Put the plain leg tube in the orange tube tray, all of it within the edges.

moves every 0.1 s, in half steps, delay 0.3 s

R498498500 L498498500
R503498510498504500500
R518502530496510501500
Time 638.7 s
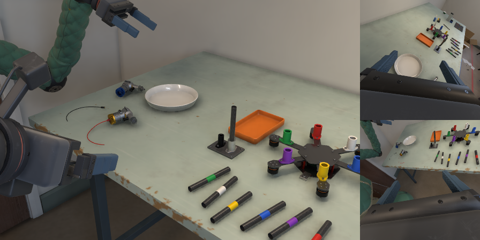C529 R465573356525553581594509466110e381637265 L478579514581548466467489406110e377645596

R538504553492516503500
R550508570490522503494
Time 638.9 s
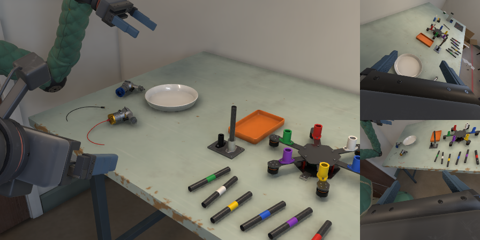C529 R465573357525553581593509465110e381637265 L477579513581548466467489406110e377645596

R555508579488526504500e579482530
R556512587488528504489e591486544
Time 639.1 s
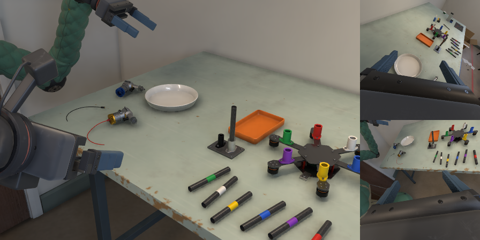C529 R468574362529555578591509460110e386635266 L478579513581548466467489406110e377645596

R557512593488530504500e600486555 L496496501
R557514593488530504487e601488563
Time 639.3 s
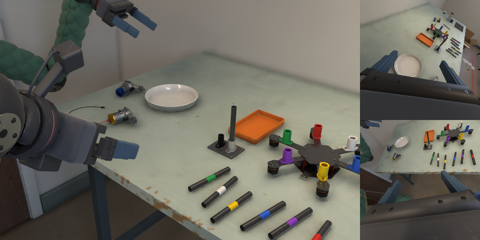C529 R474575370535559573587508452104e393632268 L478579513581548466467489406110e377645596

R557516593488530504500e601490573
R557518591488530504486e598490580
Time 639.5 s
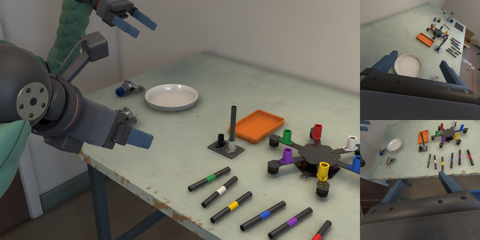C529 R481577379541563567582507443093e403631273 L478579514581548466467489406110e377645596

R557520593488530504500e597490588
R557522589488528504488e589490591
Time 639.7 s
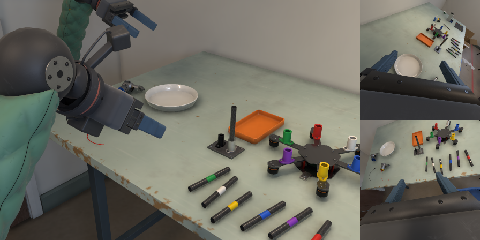C529 R487579388546566559575506435080e413629280 L478579514581548466467489406110e378645596

R559526591488526504500
R556528587490522503492
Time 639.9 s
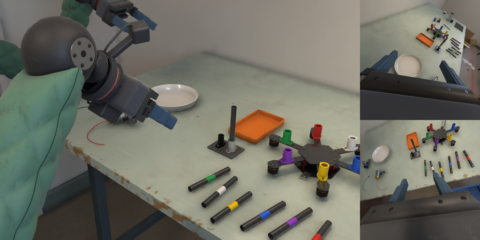C529 R493581398551569551568504427066e423628288 L478579514581548466467489406110e378645596

R556534587494516503500
R556536585496512501500
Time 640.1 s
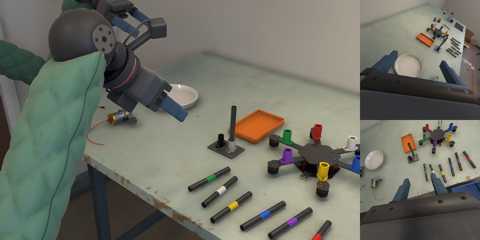C529 R499584408554572543561502421054e432627297 L478579514581548466467489406110e377645596

R558544583
R559546579
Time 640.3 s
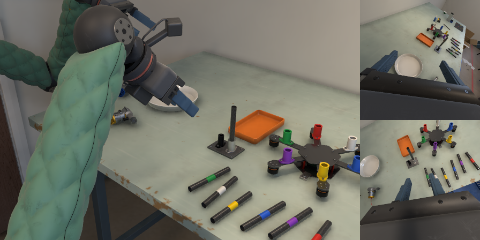C529 R505588417556574538556501417046e438626306 L478579514581548466467489406110e378645596

R558552569500500500500
R552552555500500500497
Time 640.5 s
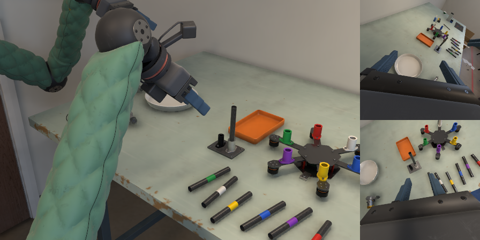C529 R511592426557574536554500416046e442627314 L478579514581548466467489406110e378645596

R542548541
R532540528500500500497e501524534
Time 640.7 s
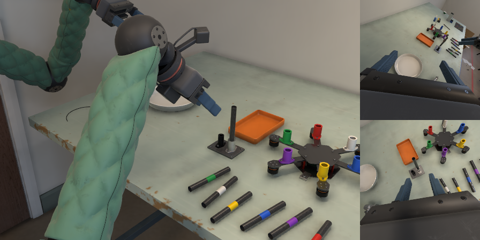C529 R518597433556575536554500416046e445628320 L478579514581548466467489406110e378645596

R520524513e499518522
hold
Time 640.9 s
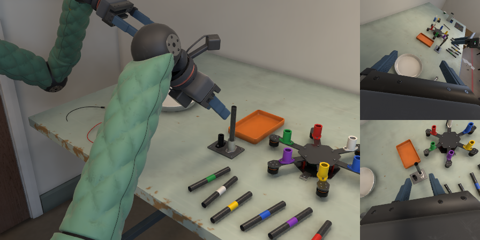C529 R523603438556575536554500416043e445630324 L478579514581548466467489406110e378645596

hold
hold
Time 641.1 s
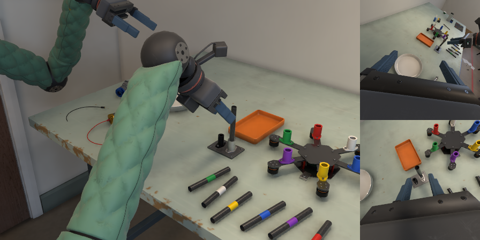C529 R525606440556575535554500416043e445632326 L478579514581548466467489406110e378645596

hold
hold
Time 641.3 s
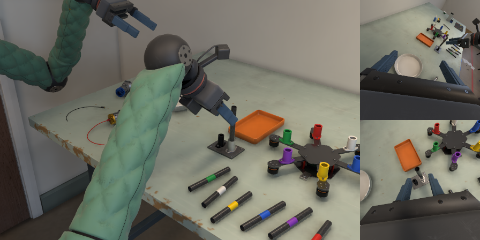C529 R525606440556575535554500416043e445632326 L478579514581548466467489406110e378645596

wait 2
R497494496
hold
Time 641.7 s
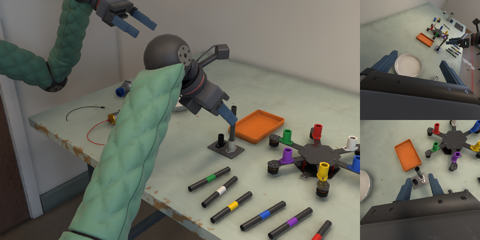C529 R525606440556575535554500416043e445632326 L478579514581548466467489406110e378645596

hold
hold
R505508503502502500497
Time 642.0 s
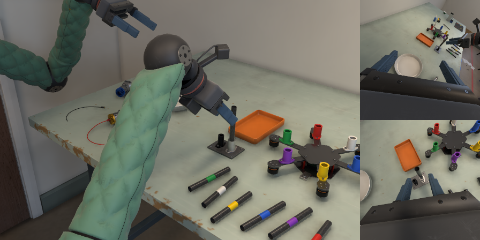C529 R525606440556575535554500416043e445632326 L478579514581548466467489406110e378645596

R513520508
R520528513
R520524511500500498488
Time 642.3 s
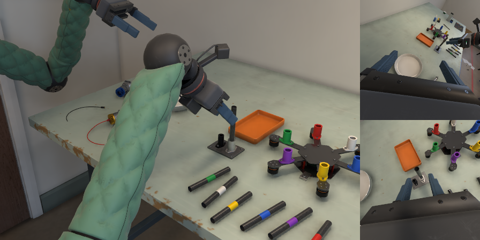C529 R525606440556575535553500416043e445632326 L478579514581548466467489406110e378645596

R513520508
R507510505
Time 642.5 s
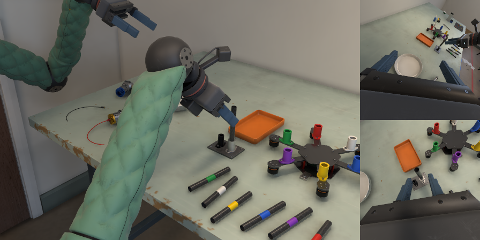C529 R527609441557574535553500415040e445633328 L478579514581548466467489406110e378645596

R502504502
hold
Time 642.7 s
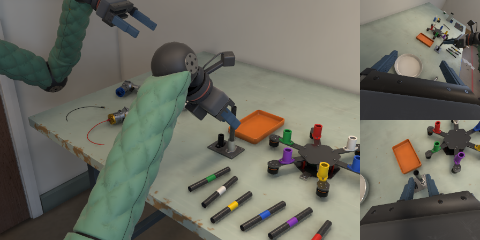C529 R530612443557574535553500415028e445634328 L478579514581548466467489406110e378645596

hold
R498496498500500500472
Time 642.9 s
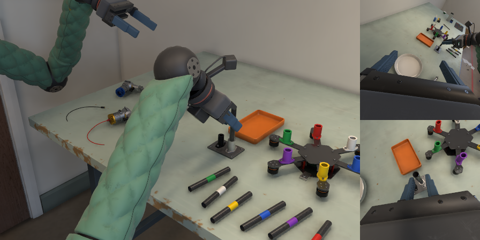C529 R530613443557574535553500415028e445634329 L478579514581548466467489406110e378645596

hold
hold
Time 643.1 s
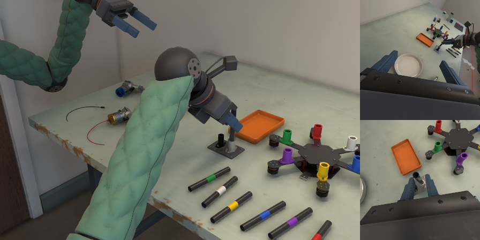C529 R530613443557574535553500415028e445634329 L478579514581548466467489406110e378645596

hold
hold
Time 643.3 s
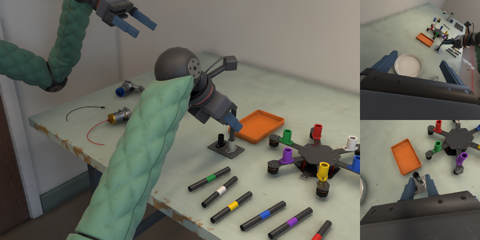C529 R530613443557574535553500415011e445634329 L478579514581548466467489406110e378645596

hold
hold
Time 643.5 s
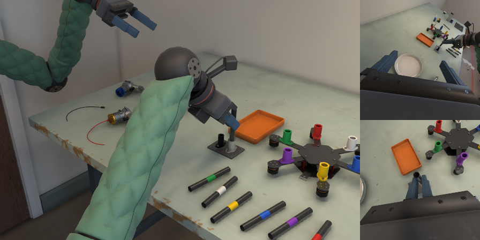C529 R530613443557574535553500415011e445634329 L478579514581548466467489406110e378645596

hold
R500490498
R498482498
R498470498
R498462498
R497456496
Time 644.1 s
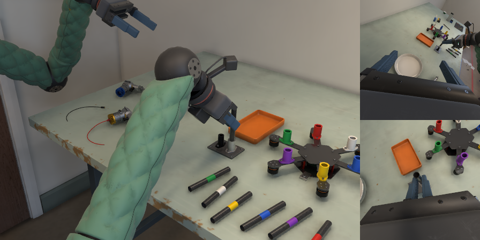C529 R530612443557574535553500415011e445634329 L478579514581548466467489406110e378645596

R498456498500498500500
R500460498495492497500
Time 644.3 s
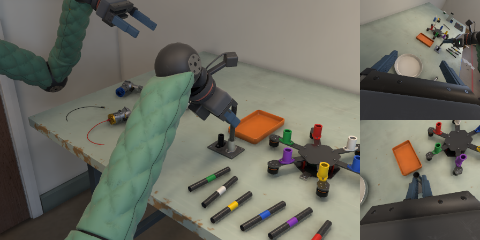C529 R530609443557574535553500415011e447632329 L478579514581548466467489406110e378645596

R500470500491484493500
R503476504482474488500
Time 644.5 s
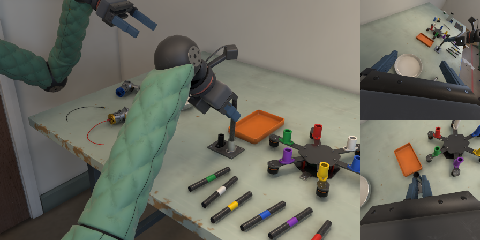C529 R530605443557574535553500415011e448630330 L478579514581548466467489406110e378645596

R503480508476462483500
R508486511467452478500
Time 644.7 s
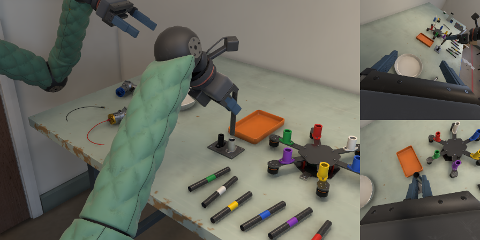C529 R530602443557574536556497417011e449627329 L478579514581548466467489406110e378645596

R510490513463444477500
R512494516460440473500e517454494
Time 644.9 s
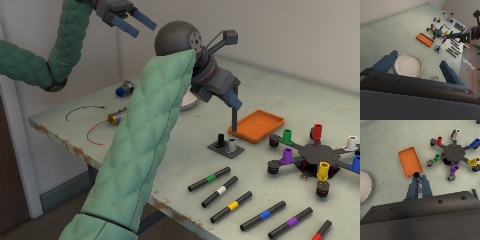C529 R531600444556574536564489424011e451622328 L478579514581548466467489406110e378645596

R513496518460440473500
R513500522462440473500
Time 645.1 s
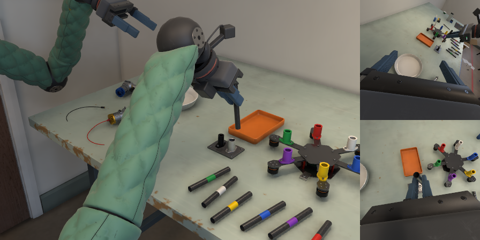C529 R532599445556574537575474439011e453617326 L478579514581548466467489406110e378645596

R515500522462440473500
R515504524462440471500
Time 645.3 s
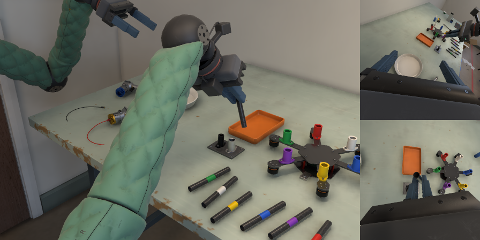C529 R533599447555575538583460461011e454612325 L478579514581548466467489406110e378645596

R517506524462440471500
R517508524462440471500
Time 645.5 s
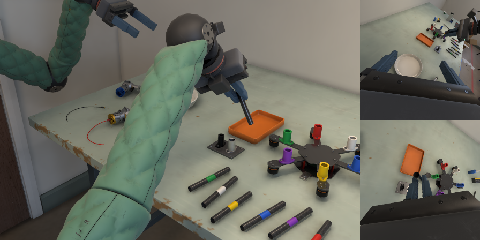C529 R535599450553575539584448485011e456607324 L478579514581548466467489406110e378645596

R517508524464440473500
R517512524464440471500
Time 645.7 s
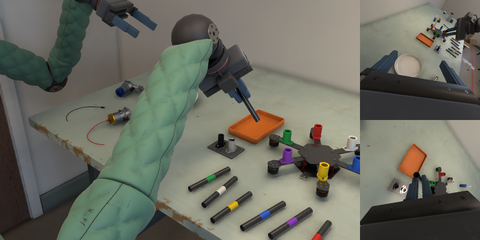C529 R537600453553575540578439511011e458602324 L478579514581548466467489406110e378645596

R517514524464440471500
R515516524464440471500
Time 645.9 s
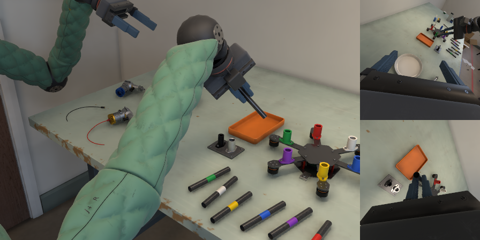C529 R539601455552575541567435535011e459598325 L478579514581548466467489406110e378645596

R515516522466440470500
R513518520465440468500
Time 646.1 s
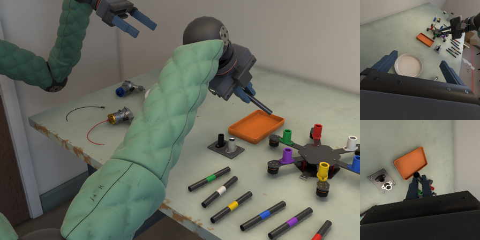C529 R541603458550575542550435557011e460594326 L478579514581548466467489406110e378645596

R515520520465438468500e511482523
R513522518465440468500e509488521
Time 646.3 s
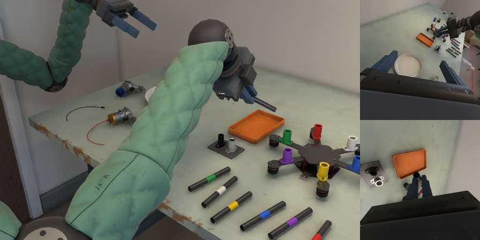C529 R543605461549576543530439573011e461591327 L478579514581548466467489406110e378645596

R510524515465440468500
R508526513465438466500
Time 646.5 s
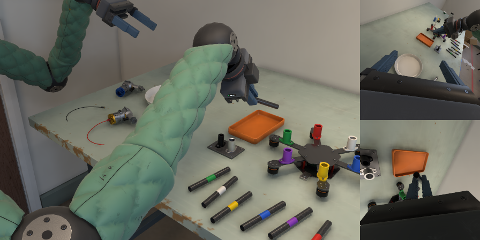C529 R545608463548576544505447585011e462589328 L478579514581548466467489406110e378645596

R508526511467440468500
R503526508470444470500
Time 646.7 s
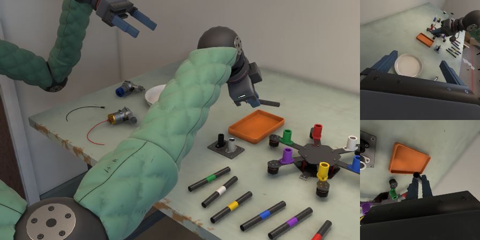C529 R546610465547576545482458589011e463587330 L478579514581548466467489406110e378644596

R501524506474450473500
R500518502479462479500
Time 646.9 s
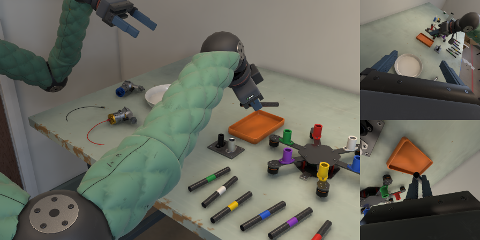C529 R548613466546576546459473587011e463585330 L478579514581548466467489406110e378644596

R498512500484472484500
R498502498493486491500
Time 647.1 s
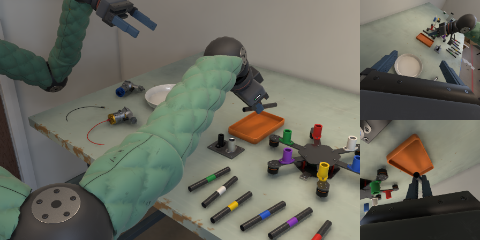C529 R548616467545576547440487579011e464584330 L478579514581548466467489406110e378644596

R498500498497494496500
R498498498
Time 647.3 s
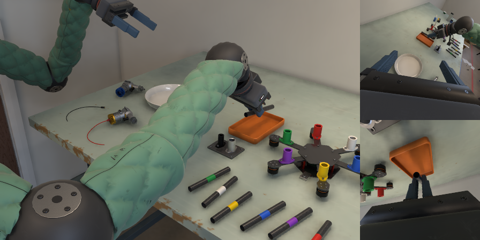C529 R548618468544576547430496571011e464583331 L478579514581548466467489406110e378644596

hold
hold
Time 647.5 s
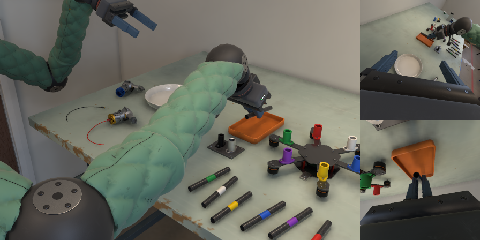C529 R548619468544576547427500568011e464583330 L478579514581548466467489406110e378644596

R498504498
R496516499
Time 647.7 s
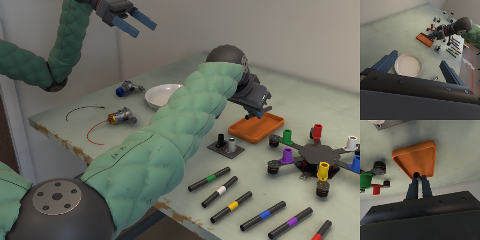C529 R548619468544576547427500568011e464583331 L478579514581548466467489406110e378644596

R496526499
R498528498
R498524498
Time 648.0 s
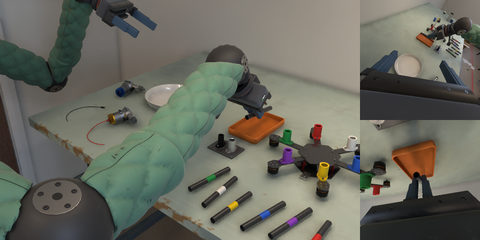C529 R548620468544576547427500568011e464584331 L478579514581548466467489406110e378644596

R498518498
R498510498
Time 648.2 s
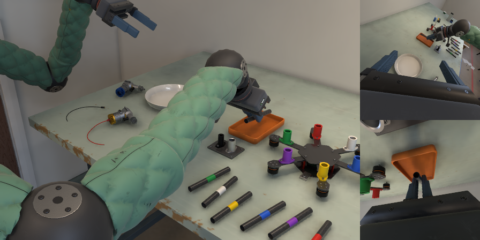C529 R548623468544576547427500568011e463585331 L478579514581548466467489406110e378644596

R498504498
hold
